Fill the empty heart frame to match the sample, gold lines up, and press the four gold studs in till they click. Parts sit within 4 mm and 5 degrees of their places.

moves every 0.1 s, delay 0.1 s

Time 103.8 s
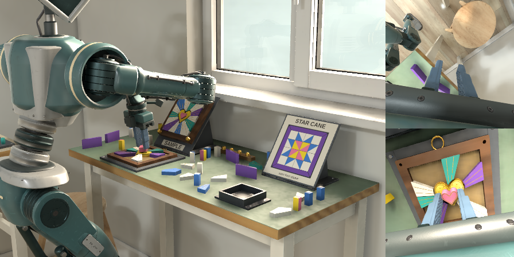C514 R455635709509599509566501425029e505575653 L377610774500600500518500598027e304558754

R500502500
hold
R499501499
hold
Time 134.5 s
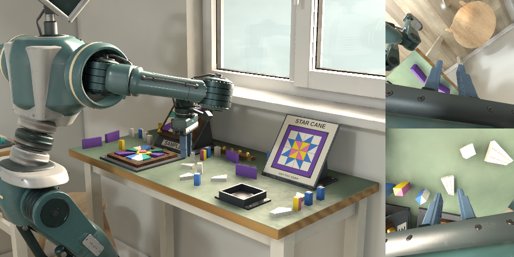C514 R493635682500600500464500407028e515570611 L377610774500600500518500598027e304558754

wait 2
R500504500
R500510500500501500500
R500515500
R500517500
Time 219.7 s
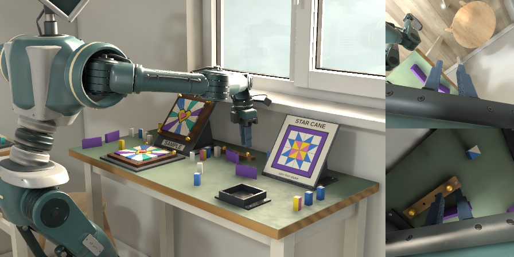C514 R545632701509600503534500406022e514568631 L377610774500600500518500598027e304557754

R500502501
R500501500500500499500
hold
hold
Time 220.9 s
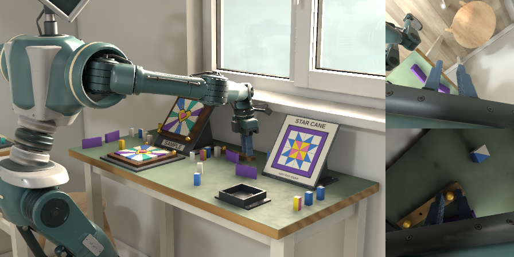C514 R547641702509600503533500406022e514572632 L377610774500600500518500598027e304557754

R500500500500500500477
hold
hold
hold
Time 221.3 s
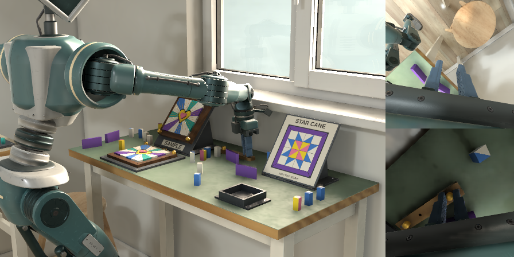C514 R547641702509600503533500406013e514572632 L377610774500600500518500598027e304557754

hold
hold
R500493501
R499485500500501500500
R492476496500505500500
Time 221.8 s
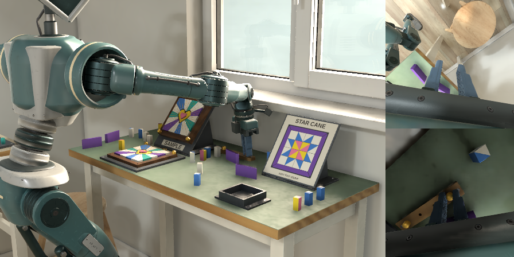C514 R547641702509600503533500406012e514571632 L377610774500600500518500598027e304557754

R481473491500510500500
R466477485500517500500
R453484481500523500500
R444492480500528500500
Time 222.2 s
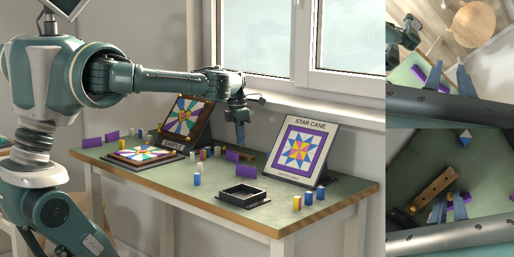C514 R538630699510599502519500402012e515567625 L377610774500600500518500598027e304557754

R439497481500530501500
R437501483500531501500
R437501485499531501500
R435501486499531501500e499504509
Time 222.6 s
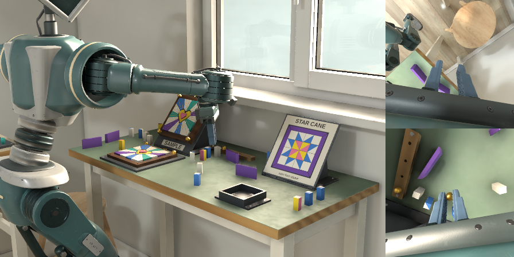C514 R513628691510599498476501403012e516567618 L377610774500600500518500598027e304557754

R435500488500531500500e499505513
R435500488500531500500e498508518
R435501488500530501500e496510524
R436502488500530501500
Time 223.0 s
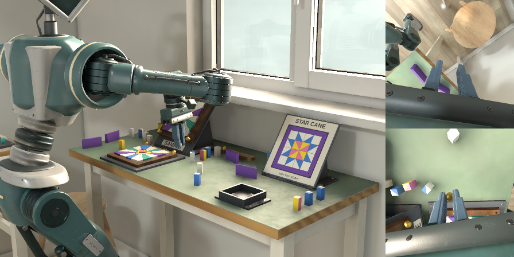C514 R485628686508599494435501424012e515569623 L377610774500600500518500598027e304557754

R438504489500530500500
R448511490500525500500
R460518492500519501500
R477520495500512501500
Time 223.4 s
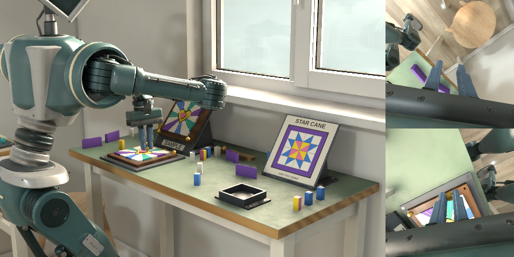C514 R459630681505599491410501457012e512576636 L377610774500600500518500598027e304557754

R490517497
R497509499
R500503500500501500500
hold
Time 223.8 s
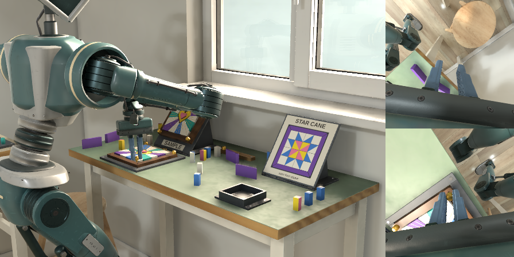C514 R453637680503599490406500466012e509582639 L377610774500600500518500598027e304557754

R500500500
hold
R501501500
R502502499
R501502499
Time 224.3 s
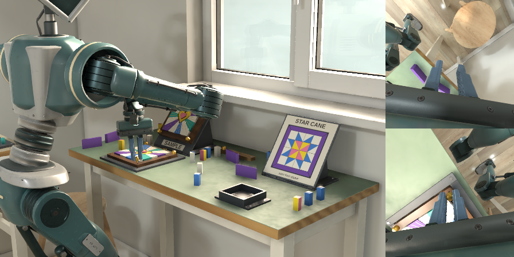C514 R453637680503599490406500467012e509582638 L377610774500600500518500598027e304557754

R500502500
R500502500
R500503500
R500504500
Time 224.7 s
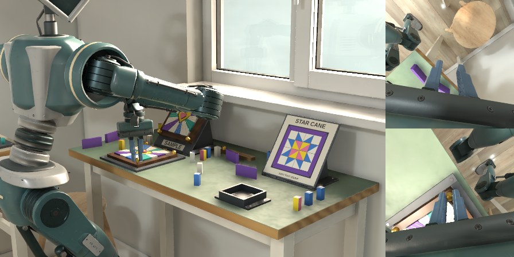C514 R453638680503599490406500467012e509582638 L377610774500600500518500598027e304557754

R500504500
R500503500
R500502500
hold
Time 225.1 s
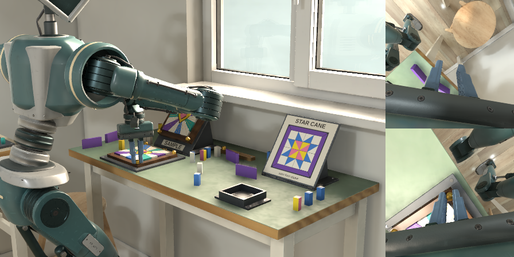C514 R453640680503599490406500467012e509583638 L377610774500600500518500598027e304557754

hold
R500503500
R500506500
R500508500
R500509500
R500509500
R500510500
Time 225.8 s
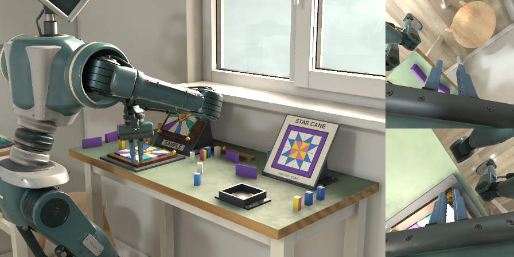C514 R453640680504599490406500467012e509583638 L377610774500600500518500598027e304557754

hold
R500509500
R500507500
R500504500
R500502500
R500500500
R500498500
R500497500
hold
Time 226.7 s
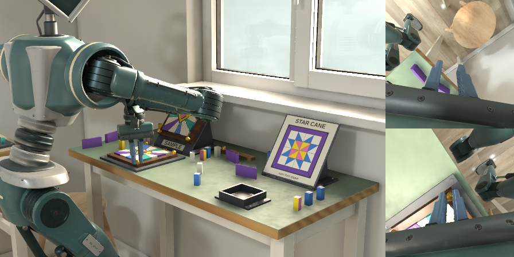C514 R453640680503599490406500467012e509584638 L377610774500600500518500598027e304558754

hold
hold
R500500500
R500501500500500500510
R500501500500500500507
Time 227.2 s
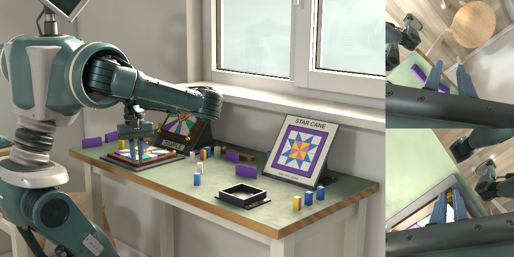C514 R453640680503599490406500467012e509583638 L377610774500600500518500598027e304557754

hold
hold
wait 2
R501494500500501500500
R503487501500504500500
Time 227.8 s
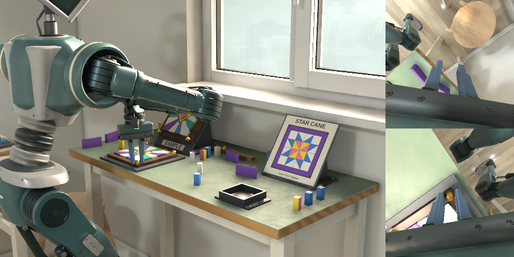C514 R453640680503599490405500467019e509583638 L377610774500600500518500598027e304557754

R511481503500512500500
R519480505499521500503
R529485508498532500500
R536492510497541500500
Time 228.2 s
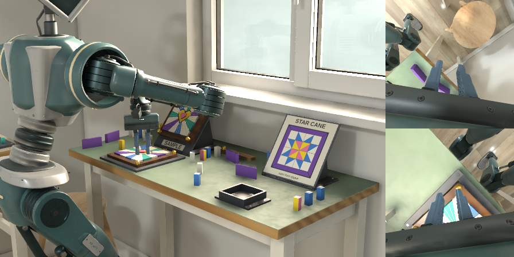C514 R459632681501599489400500490022e511580635 L377610774500600500518500598027e304557754

R539498513497544500500
R539500515497545500500
R538500517497546501500
R538500518498546501500e502496492
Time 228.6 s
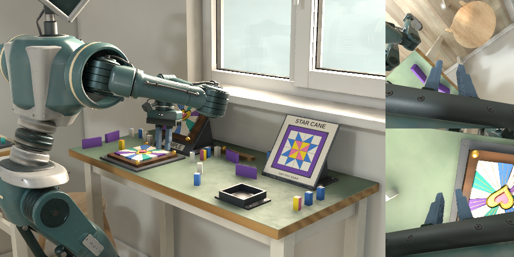C514 R476631687491599487416500554022e513578627 L377610774500600500518500598027e304557754

R538500520498545502500
R537500522499545502500
R536501524499546502500
R536500525500546502500
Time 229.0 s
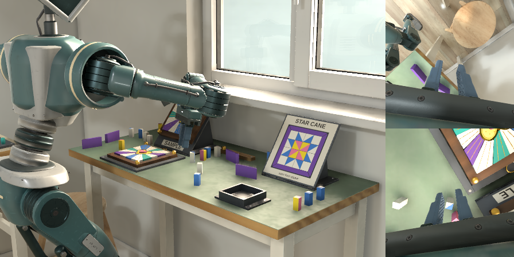C514 R491631695481598492462500592022e513578625 L377610774500600500518500598027e304557754

R536500527500546502500
R535501528500546502500
R534500530501545502500
R534500531502545501500
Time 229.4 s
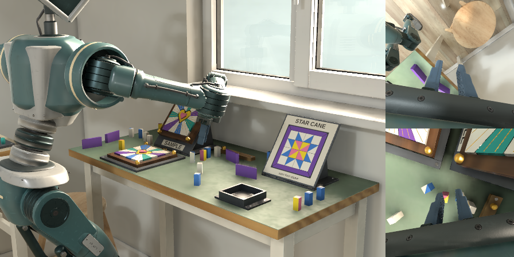C514 R508631707477597509538501592022e513578628 L377610774500600500518500598027e304557754

R534500532502545501500
R532500530502543501500
R526502526503535500500
R519504520502526499500
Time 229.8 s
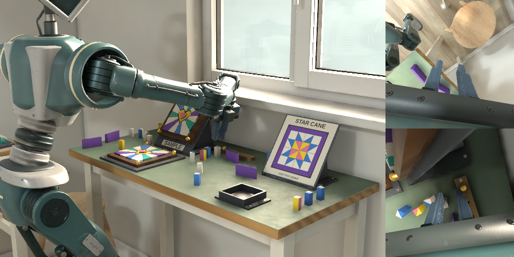C514 R523631720485596524586501550022e512579634 L377610774500600500518500598027e304557754

R510507512501515499500
R504507505501506499500
R501505501
R500502500
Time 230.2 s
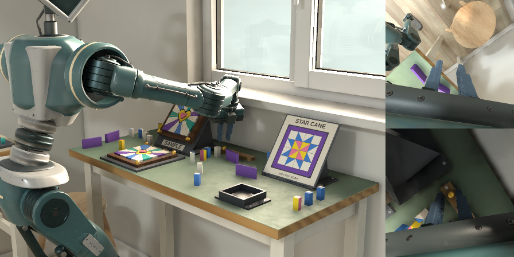C514 R527633724490596528595500533022e510580637 L377610774500600500518500598027e304557754

hold
hold
R500504499
R499509499
R499513499
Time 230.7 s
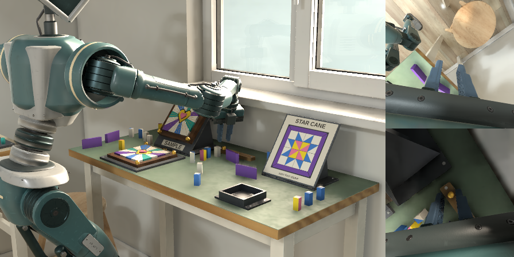C514 R527634724491596528594500533022e510580637 L377610774500600500518500598027e304557754

R500514500
R500512500
R500508500
hold
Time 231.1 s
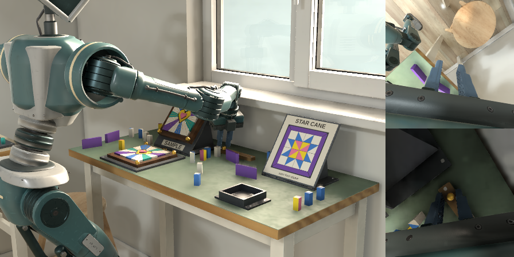C514 R527640724491596528594500533022e510583637 L377610774500600500518500598027e304557754

R500501500
R500500500500500501477
hold
R500500500500500500500
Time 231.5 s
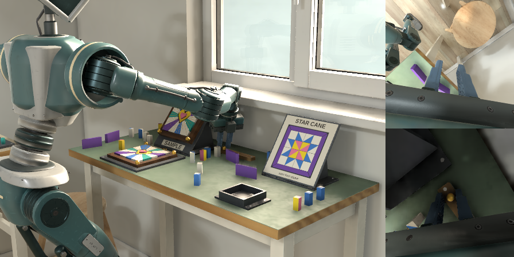C514 R527641724490596528594500533021e509583638 L377610774500600500518500598027e304557754

hold
R500500500
hold
hold
R500493500
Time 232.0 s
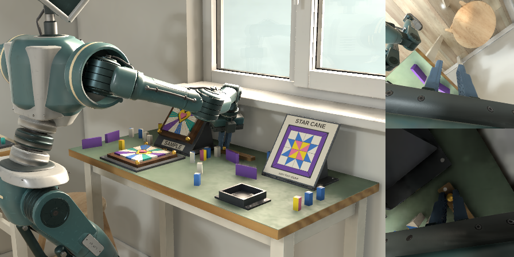C514 R527641724490596528594500533012e509583638 L377610774500600500518500598027e304557754

R499485499
R493477493500497500500
R485473485500493500500
R473477473500489500500
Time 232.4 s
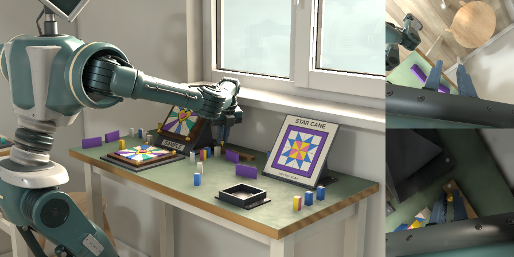C514 R525634722490596528593500536012e511581636 L377610774500600500518500598027e304557754

R461485464500484501500
R452493461499481501500
R447498462499480501500e502499468
R442501466499480501500e501499475
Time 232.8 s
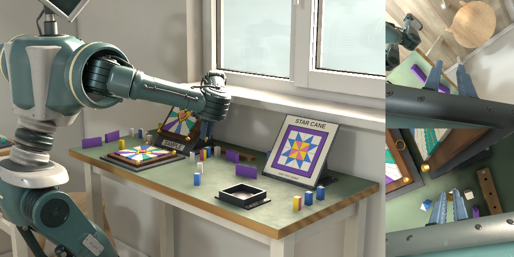C514 R507627707484596524582499557012e513579621 L377610774500600500518500598027e304557754

R439501472500480501500
R436500479500480501500
R435500485499480501500
R434500494499479501500
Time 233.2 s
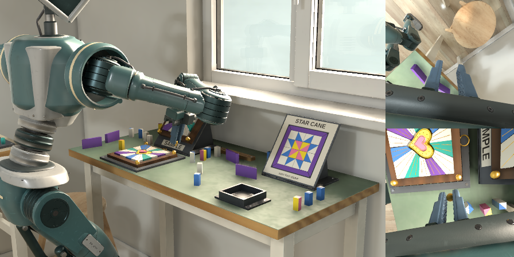C514 R480628696477596519562500578012e513580614 L377610774500600500518500598027e304558754

R435500501500479501500
R435500508500480500500
R437500514500481500500
R439501519500480501500
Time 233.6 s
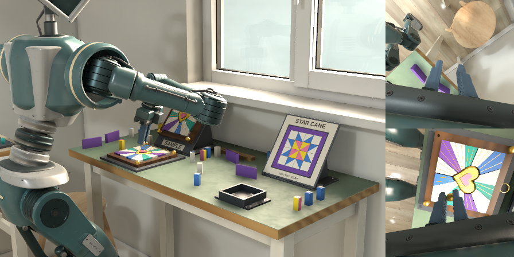C514 R452628698473596510536500593012e511584629 L377610774500600500518500598027e304558754

R443503522500481501500e475504559
R453510522501484500500
R465517518501488500500
R480518511500493501500
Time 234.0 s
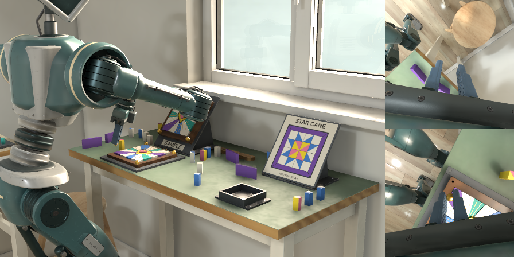C514 R430631707471596503510500599012e501587653 L377610774500600500518500598027e304557754

R492515505
R498509502501499500500
hold
hold
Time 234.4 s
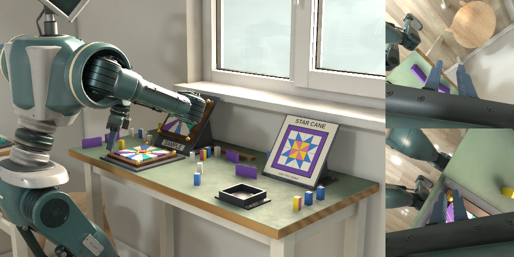C514 R426636710470596501505500600012e497590658 L377610774500600500518500598027e304557754

hold
R500501499
R499503499
hold
R500502500
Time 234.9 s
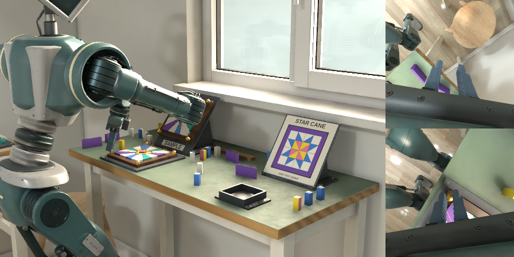C514 R426637709470596502505500600012e497591658 L377610774500600500518500598027e304557754

R500502500
R500503500
R500504500
R500504500
